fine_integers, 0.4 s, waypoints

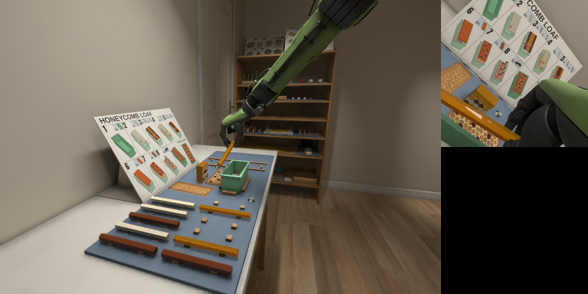R 94 -803 152, -11 -23 -97, 72 -69 8, 9, tips 15 34 125, 24 59 126, 6 58 125, -10 42 56. Base. Camera 422 -135 330, -38 -89 -25, -92 39 -1
9363,-80350,15228,27294,11405,-2882,926,1487,3421,12456,2380,5859,12580,575,5835,12533,-996,4237,5586,0,0,0

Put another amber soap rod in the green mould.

7298,-80667,15366,26911,12248,-3394,0,1599,4801,12043,2266,5260,12362,580,5223,12258,-992,4199,5657,-36,0,5
